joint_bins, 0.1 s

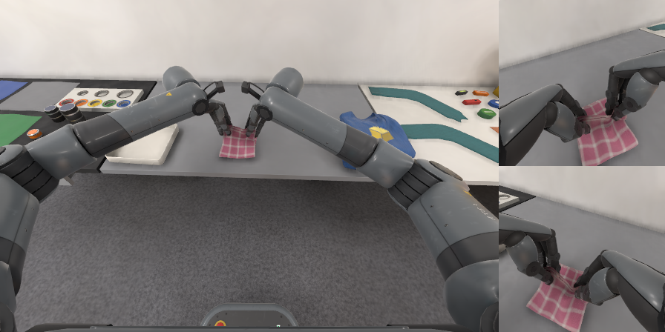R joints 57 35 -50 92 54 -72 71, 649 3 853, -20 41 -89, 97 -4 -24, 0, tips 15 40 124, 24 50 125, 6 51 127, -13 47 121. L joints 61 51 -58 95 70 -60 62, 656 72 854, -22 -40 -89, -97 5 22, 0, tips 17 -36 124, 24 -51 125, 6 -51 126, -13 -48 121. Torso joints 543. Base. Head 0 50. Camera 127 0 1293, 64 0 -77, 0 -100 0

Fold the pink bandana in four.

133 124 127 116 137 126 124 0 128 128 128 128 128 128 128 128 128 128 128 128 132 122 128 115 136 123 121 0 128 128 128 128 128 128 128 128 128 128 128 128 127 128 128 128 128 128
